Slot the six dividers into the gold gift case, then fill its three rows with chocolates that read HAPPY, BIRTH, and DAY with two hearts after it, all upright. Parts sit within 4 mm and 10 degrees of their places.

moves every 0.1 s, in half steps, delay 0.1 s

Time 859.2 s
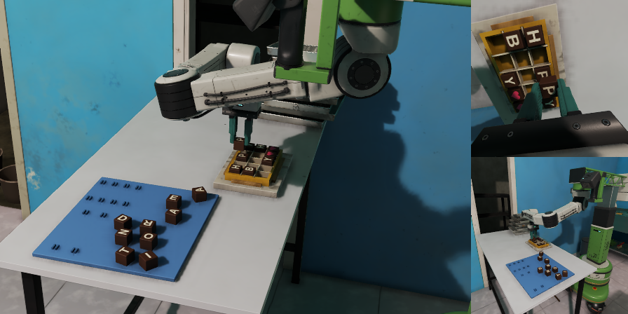C528 R511690637500600500403500526029e474627561

R513508515
R504502504
hold
hold
R500510500
R500520500
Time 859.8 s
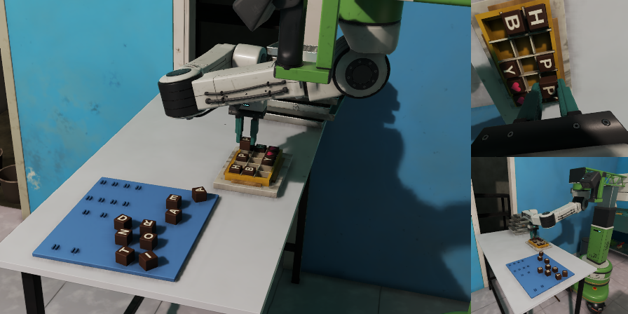C528 R514691641500600501403500526029e475629567

R500530500
R500532500
R500526500
R500516500
R500508500
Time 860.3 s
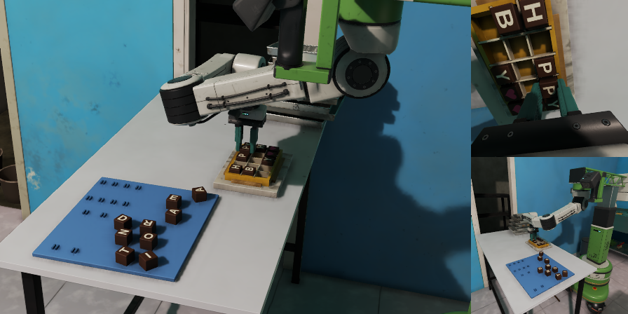C528 R514698641500600501403500526029e476633567

hold
hold
hold
R500498498500498500511
hold
R500500500
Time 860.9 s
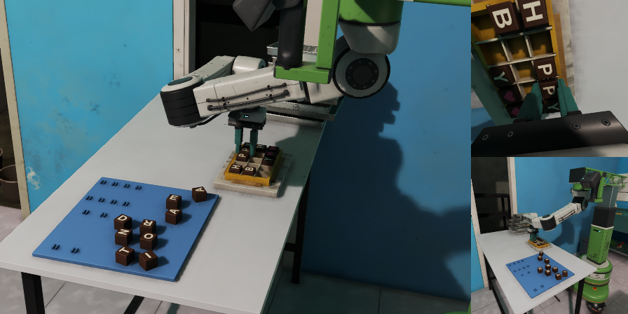C528 R514699641500600501403500525029e477634567

hold
hold
hold
R500492500
R500480500
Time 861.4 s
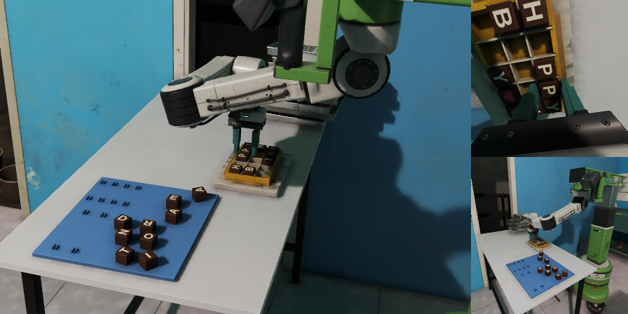C528 R514699641500600501403500525040e477634567

R494470494500502500500
R485466481
R469472460500504500500e487476451
R447486434500506500500e488476417
R428496413500508500500e492476389
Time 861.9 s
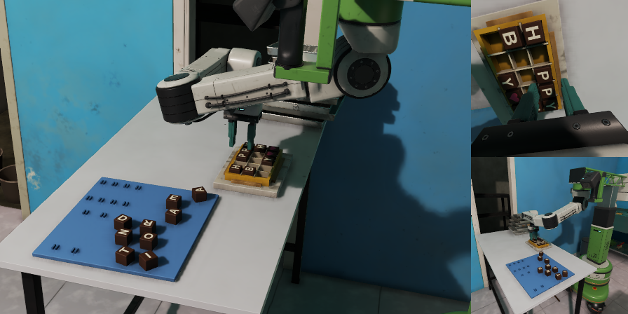C528 R509692635500600501404500527040e475630562

R419500402498510500500
R415500396498510500500
R415500396500510500500
R415498394500510500500
R415498396500510500500e532472394
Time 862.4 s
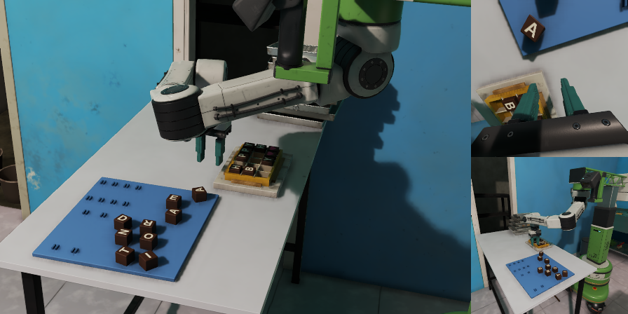C528 R487692608500600501406500535040e476625530

R413500396500510500500
R413500396498510500500
R415500396498510500500
R415498398500510500500e539482433
R413502396500510502500e536486444
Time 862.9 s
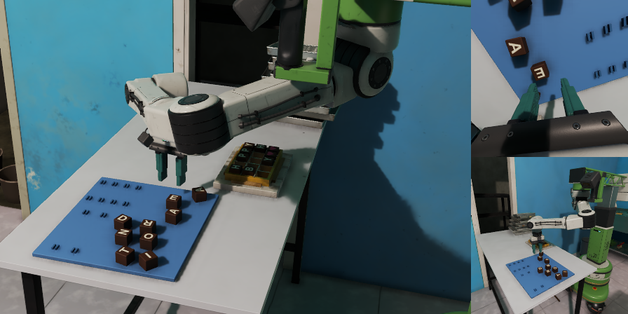C528 R465692581501600500410500544040e486619505

R415508396500510502500e533490452
R421514404500508500500e527498466
R430520417500508500500e520506477
R448522438e513510487
R471518464500504502500
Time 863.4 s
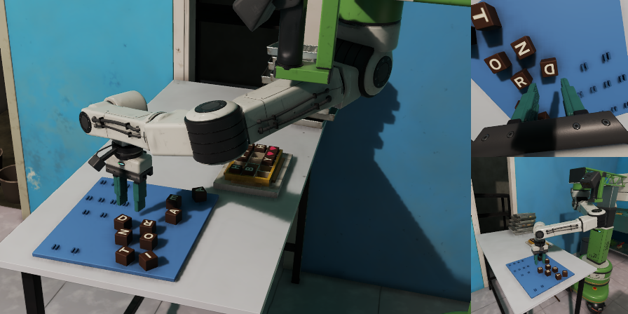C528 R445696556501600501414500551040e494618493

R487510485
R496504496
hold
hold
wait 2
R500510500
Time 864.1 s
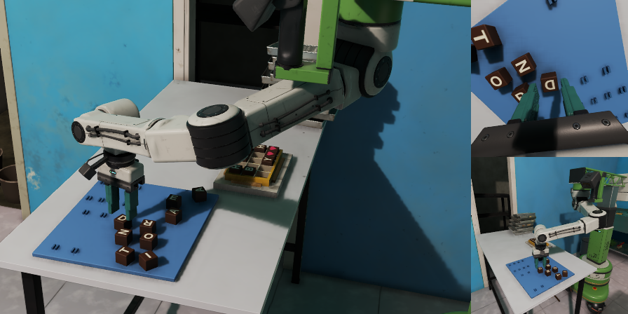C528 R442698553500600501414500551040e495619492

R500520500
R502522500
R502516500
R500510500
hold
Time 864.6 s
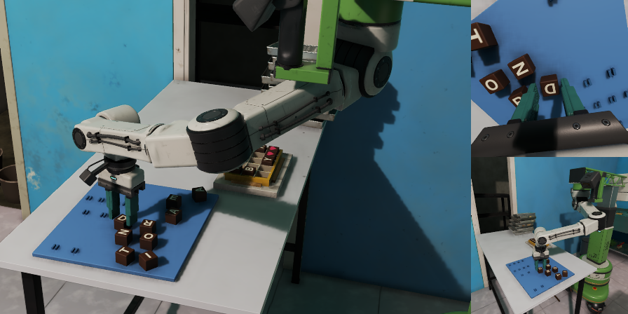C528 R442702553500600500414500551040e495622493

hold
hold
R500500500500500500487
hold
hold
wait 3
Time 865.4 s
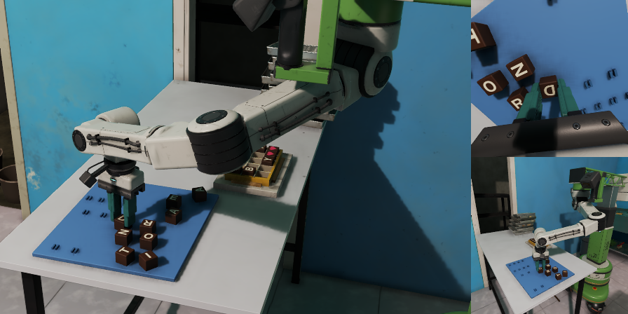C528 R442702553500600501414500552030e495622493

R500490500
R500476500
R504458502500498500500
R510444507500496500500
R527442520500484500500
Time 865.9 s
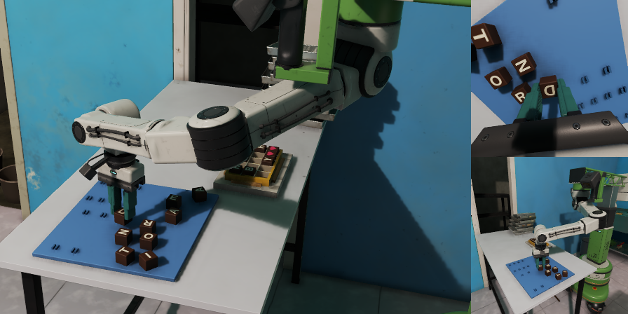C528 R443697553500600501414500551029e495620492

R555458538498464500500
R582476556498446500500
R603490572500434500500
R615498578502426498500
R617500581500424498500
